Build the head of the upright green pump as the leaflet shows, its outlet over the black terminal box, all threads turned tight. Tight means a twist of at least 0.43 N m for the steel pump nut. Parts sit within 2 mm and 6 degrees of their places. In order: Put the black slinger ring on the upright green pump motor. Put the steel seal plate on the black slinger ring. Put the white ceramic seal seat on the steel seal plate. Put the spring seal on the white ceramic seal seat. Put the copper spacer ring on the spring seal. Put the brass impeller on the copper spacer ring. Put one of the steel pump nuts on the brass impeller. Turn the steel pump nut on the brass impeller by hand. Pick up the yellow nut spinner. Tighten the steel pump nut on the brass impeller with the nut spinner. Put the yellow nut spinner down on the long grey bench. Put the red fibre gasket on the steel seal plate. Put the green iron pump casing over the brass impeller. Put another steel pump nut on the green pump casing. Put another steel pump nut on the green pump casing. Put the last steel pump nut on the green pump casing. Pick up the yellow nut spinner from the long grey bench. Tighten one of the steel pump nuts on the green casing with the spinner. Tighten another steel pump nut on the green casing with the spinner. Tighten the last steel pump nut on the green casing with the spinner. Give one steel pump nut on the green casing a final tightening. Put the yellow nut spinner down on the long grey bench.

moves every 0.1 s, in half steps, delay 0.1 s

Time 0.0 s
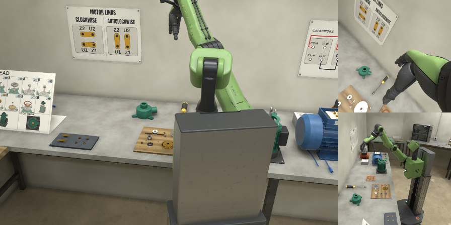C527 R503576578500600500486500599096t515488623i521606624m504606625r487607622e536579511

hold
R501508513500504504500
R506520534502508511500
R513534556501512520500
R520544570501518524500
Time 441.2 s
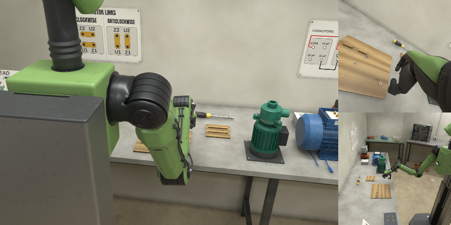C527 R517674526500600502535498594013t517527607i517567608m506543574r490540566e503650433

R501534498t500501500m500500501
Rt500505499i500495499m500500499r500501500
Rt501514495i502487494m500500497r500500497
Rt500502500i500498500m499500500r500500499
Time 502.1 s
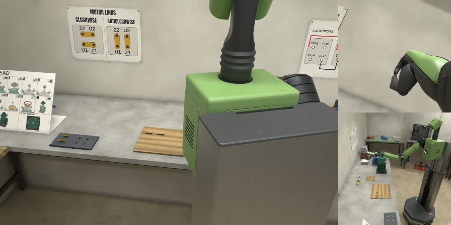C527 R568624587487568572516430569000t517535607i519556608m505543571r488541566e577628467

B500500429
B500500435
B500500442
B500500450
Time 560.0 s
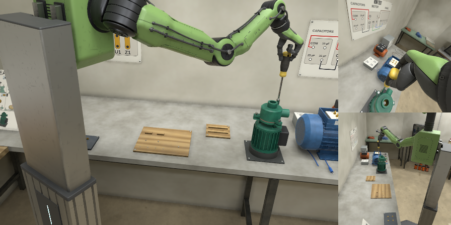C527 R616589538499599516600501500013t515528624i516568625m506545563r490543556e538569487

R500512500500500500500
hold
hold
R498498499
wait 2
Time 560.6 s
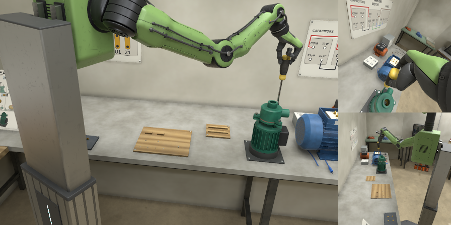C527 R616592538499599516600501500013t515528624i516568625m506545563r490543556e538571487

R500500500500502500500
R500502500502502501500
R500504500502504501500
R498506499504506500500
R498506499504506500500
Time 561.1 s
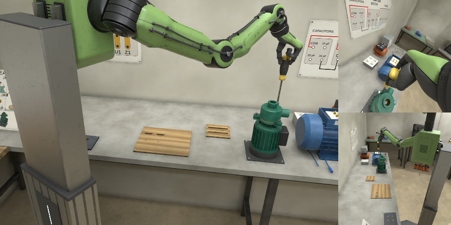C527 R616592538499599517600501498013t515528624i516568625m506545563r490543556e537571487

R498504499504506500500
R500500500t506539482
R500500500503504499500
hold
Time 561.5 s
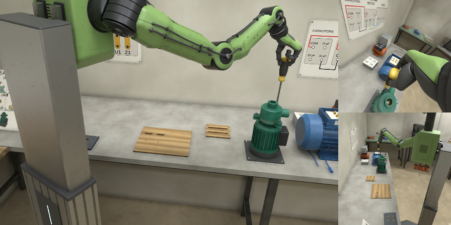C527 R616594538500598520600501495013t515528624i516568625m506545563r490543556e537572486

hold
hold
R500502500
R500506500
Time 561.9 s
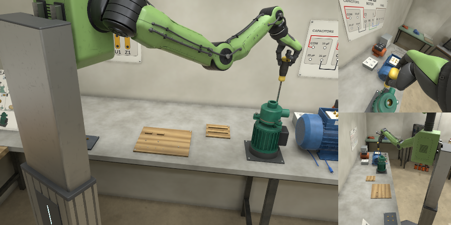C527 R616594538501598521600501494013t516528624i516568625m506545563r490543556e537573486

R500508500
R498506499
R497504501
R497504501
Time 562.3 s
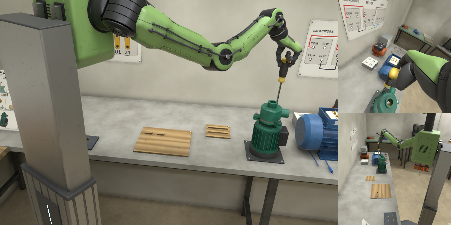C527 R616595538501598521600501494013t516528624i516568625m506545563r490543556e537573485

hold
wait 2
R500502500
R500504500
hold
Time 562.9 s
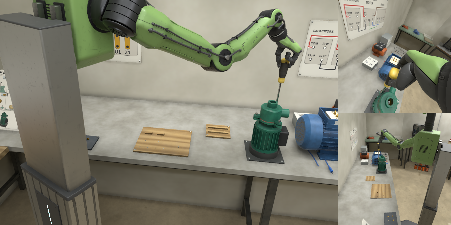C527 R616596538501598521600501494013t516528624i516568625m506545563r490543556e537574485

hold
Rt503532487i505466486m500501500
R501502503t502525492i504474491r500501499
Rt501519494i502479493
R499500502t501516496i501482495
Rt501513497i500485496
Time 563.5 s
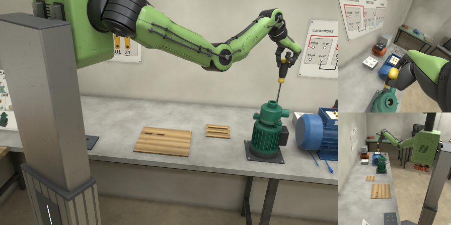C527 R616596538501598521600501494015t516527624i517568625m506545563r490544555e537573486

Rt501512497i502487497
Rt501511497i502489497
Rt501510498i501490498
Rt500509498i501491498
R500500500497496501500t500508498i501492498r500499501
R499500502494492500500m500499501
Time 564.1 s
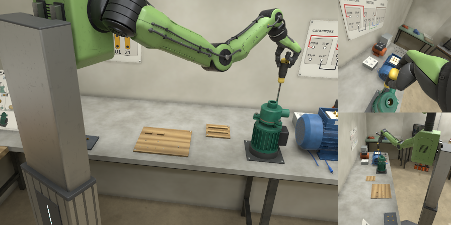C527 R616596538500598521600501494016t516525624i515568625m506545563r490544555e537573486

R499500502492488499500t500508499i501493499r500499502
R499500502489484500500t500507499m500499502
R501500503487482499500
R500500504487480499500r500500501
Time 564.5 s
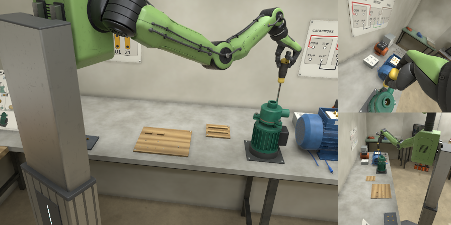C527 R616595538499599514600501503016t516525625i515568626m506544564r490543557e537572486

R500500504488480498500m500500501
R499500502488482498500i501493498
R499500502490484498500
R499500502492488499500
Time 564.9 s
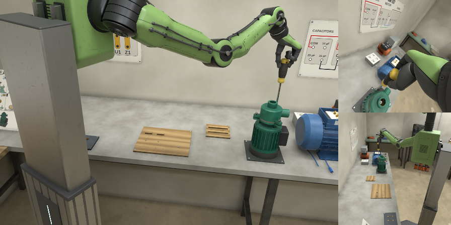C527 R616595538499600505599500517016t516525625i515568625m506544565r490543558e537571488

R499500502494492498500
hold
R500500500500500500500
hold
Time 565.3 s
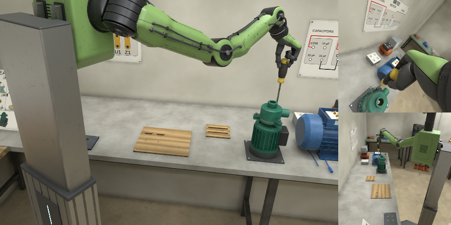C527 R616596539500600502598500522016t516525625i515568625m506544565r490543558e537570488

hold
Rt500504499i500496499m500500501
Rt500498500i500502500m500500502r500500502
Rt500495500i500505500m500500503
Rt496496500i505504500r500499503
Rt488500500i511500500m500500502
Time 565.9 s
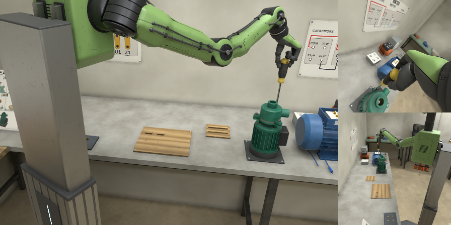C527 R616596539500600502598500521022t515522625i516572625m506544568r490542560e537570488

Rt483505500i516494500m500500502r500500502
Rt484508500i514492500m500500502
Rt492509500i507492500m500500502r500500502
Rt500509500i500493499
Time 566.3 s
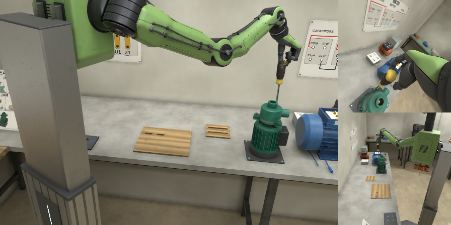C527 R616596539500600502598500521014t497526625i533566625m506544570r490542562e537570488

Rt506508500i496493499
Rt507505500i496494499m500500501
Ri496496499
Rt505501500i496498499
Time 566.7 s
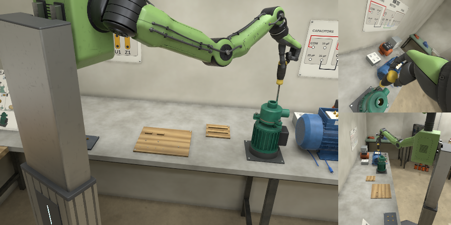C527 R616596539500600502598500521004t501534625i531560625m506544571r490542563e537570488

Rt506500500i495500499r500500501
Rt508499499i494501499
Rt509499499i493501499
Rt509499499i492501500
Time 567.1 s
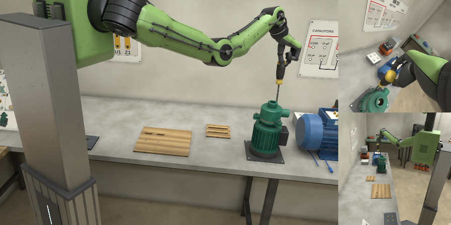C527 R616596539500600502598500521005t507532624i525562624m506544572r490542564e537570488

Rt508499499i493501500m500500501
Rt506499500i494501501
Rt503494501i496505501
Rt502492501i498507501
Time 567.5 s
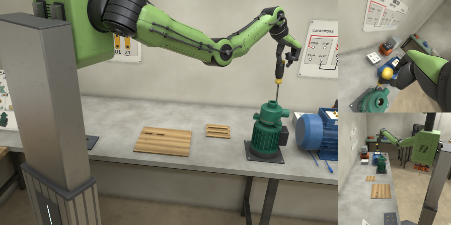C527 R616596539500600502598500521008t517531624i516563625m506544573r490542564e537570488

Rt501490501i499509501
Rt498493500i501506500
Rt491497500i508502500
Rt483503500i515497500
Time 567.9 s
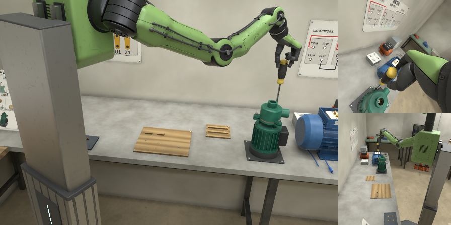C527 R616596539500600502598500521022t516521625i516572625m507544573r490542564e537570488

Rt481508500i517492500
Rt488509500i511491500
Rt497509499i503492499
Rt504509500i497493499
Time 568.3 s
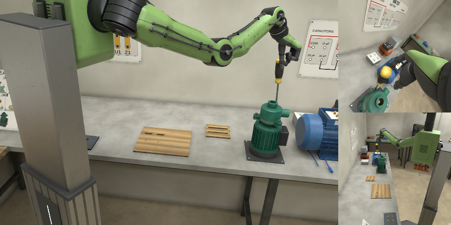C527 R616596539500600502598500521009t497530625i534563626m506544573r490542564e537570488

Rt505507500i495493499
Rt505503500i496496499
hold
Rt503499500i499501500
